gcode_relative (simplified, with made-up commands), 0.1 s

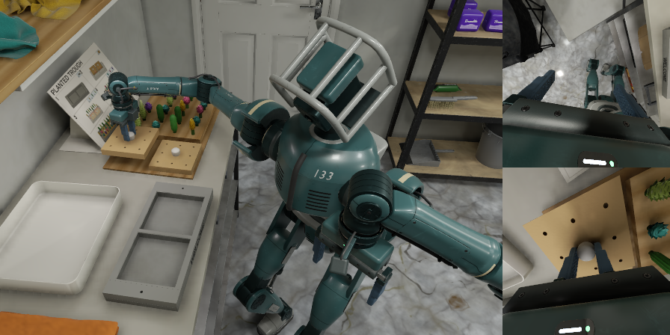R 238 -697 114, 0 -1 -100, -89 -45 0, 31. L 319 259 352, 0 0 -100, 0 -100 0, 110. Base. Camera 727 416 960, -54 -53 -66, -71 70 2

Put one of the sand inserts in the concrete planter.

T1 G91 G1 X9.3 Y19.8 Z0.8 A0.0 B0.0 C0.0 S0.0
